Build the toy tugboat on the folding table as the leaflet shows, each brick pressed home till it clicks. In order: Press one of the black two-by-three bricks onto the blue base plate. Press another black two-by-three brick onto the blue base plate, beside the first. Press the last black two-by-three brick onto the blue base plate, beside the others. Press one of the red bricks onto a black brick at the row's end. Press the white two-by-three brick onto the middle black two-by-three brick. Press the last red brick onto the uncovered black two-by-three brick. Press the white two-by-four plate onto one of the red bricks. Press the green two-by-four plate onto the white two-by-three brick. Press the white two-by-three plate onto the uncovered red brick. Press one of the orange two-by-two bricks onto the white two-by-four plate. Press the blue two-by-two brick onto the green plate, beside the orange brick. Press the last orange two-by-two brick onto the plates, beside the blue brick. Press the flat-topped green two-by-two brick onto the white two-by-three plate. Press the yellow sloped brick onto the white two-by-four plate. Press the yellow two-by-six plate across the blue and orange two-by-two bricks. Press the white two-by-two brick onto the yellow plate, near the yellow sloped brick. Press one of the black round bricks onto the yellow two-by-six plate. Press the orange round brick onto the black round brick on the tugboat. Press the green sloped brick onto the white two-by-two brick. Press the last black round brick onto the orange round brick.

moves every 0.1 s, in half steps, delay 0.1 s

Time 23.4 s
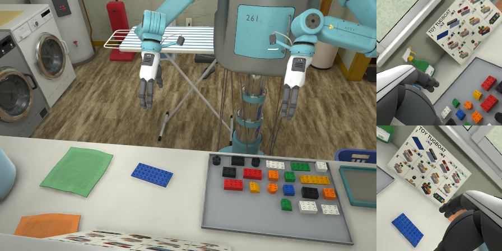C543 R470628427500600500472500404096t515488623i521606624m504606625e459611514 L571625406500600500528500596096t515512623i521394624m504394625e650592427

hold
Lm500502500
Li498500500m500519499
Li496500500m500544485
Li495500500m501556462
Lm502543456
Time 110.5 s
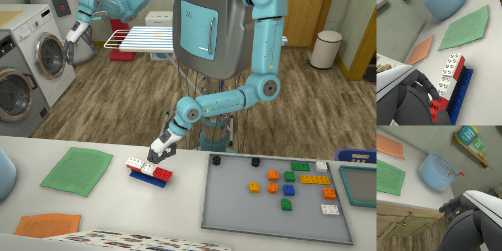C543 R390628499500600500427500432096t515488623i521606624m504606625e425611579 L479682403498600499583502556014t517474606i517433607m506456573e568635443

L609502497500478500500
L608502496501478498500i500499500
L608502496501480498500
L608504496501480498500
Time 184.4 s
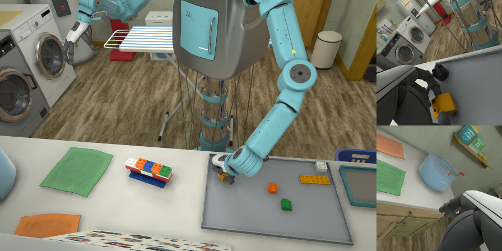C543 R390628499500600500427500432096t515488623i521606624m504606625e425611579 L525694392500600499560499420015t516475606i525434608m506456569e578609413

L472446503500478500500
L447440509502462501500t505480491m500500497
L423448513502444501500
L406460515500434500500i495519489m500500497e509484492
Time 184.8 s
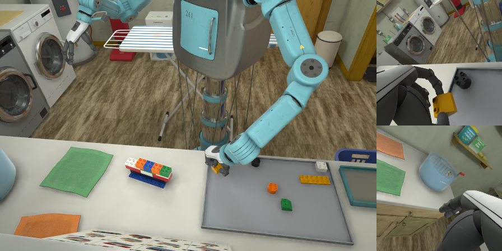C543 R390628499500600500427500432096t515488623i521606624m504606625e425611579 L515683394500600500579499438014t515474607i527434608m506456565e584604412

L402466514500430500500
L398472516500428500500
L397480518502428501500t508480490i489518488m500499499e468514502
L395488519500430503500e454536512
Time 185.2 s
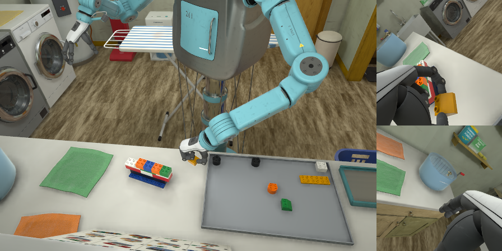C543 R390628499500600500427500432096t515488623i521606624m504606625e425611579 L494677397501600500599499485013t514473607i531435608m506456563e581604410

L394494518499430502500t510480489i491519487e440550521
L394498515499428502500e424558531
L392498514499428502500
L396502515500428500500t502480490i502519490
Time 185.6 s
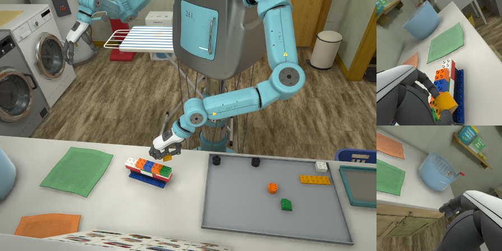C543 R390628499500600500427500432096t515488623i521606624m504606625e425611579 L471676400500600500594500534015t523474607i517433608m506455563e565615417

L396502515500426500500
L399502514498426499500
L406504515498428499500e368508564
L426506513498436499500e384488553
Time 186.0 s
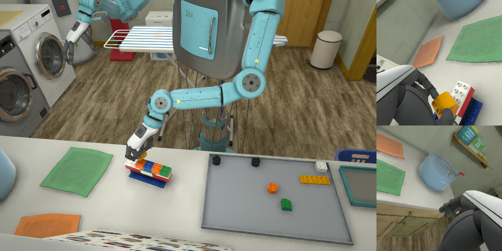C543 R390628499500600500427500432096t515488623i521606624m504606625e425611579 L450676404500600500565500576015t524474607i517433608m506455563e539621429

L453510508498450499500
L478508505498468499500
L493506502500486500500t499480491
hold
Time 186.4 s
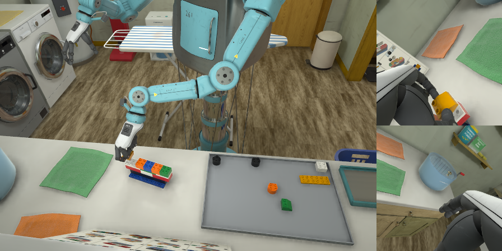C543 R390628499500600500427500432096t515488623i521606624m504606625e425611579 L443677405500600500544500590015t523474607i517433608m506455563e527618436

hold
Lt498480490
hold
hold
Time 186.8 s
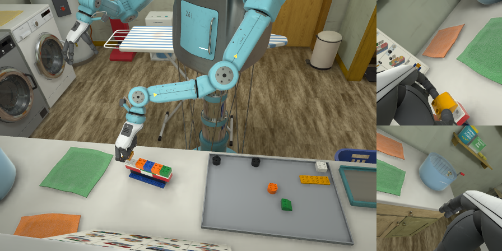C543 R390628499500600500427500432096t515488623i521606624m504606625e425611579 L443677405500600500544500590015t522474607i517433608m506455563e527618436

L503506500497506485500
L503514500493512474500
L499516502493512477500
L500518500497506485500
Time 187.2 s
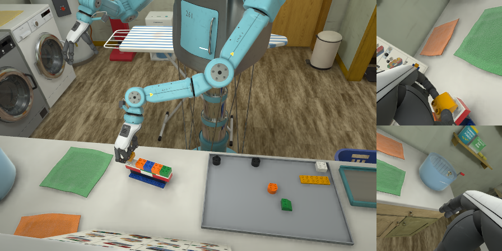C543 R390628499500600500427500432096t515488623i521606624m504606625e425611579 L444680405513599496549497587015t522474607i517433608m506455563e522616438

L501516498
L501512498t498481491
L500508497
L500504497
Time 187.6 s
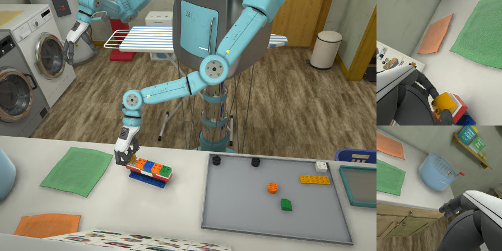C543 R390628499500600500427500432096t515488623i521606624m504606625e425611579 L444682404516599496549496587015t521474607i517433608m506455563e519615439

L500502497
L500504497
L501508498
L504514498
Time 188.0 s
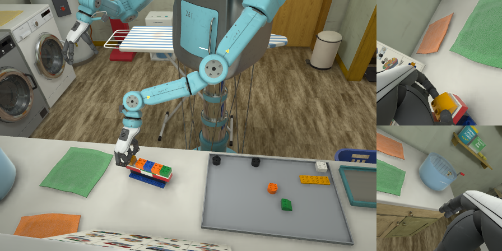C543 R390628499500600500427500432096t515488623i521606624m504606625e425611579 L444683404515599496549496587015t521474607i517433608m506455563e519614439

L506518499500500497500t498480491i504519490
L507520501
L506522502
L507522501
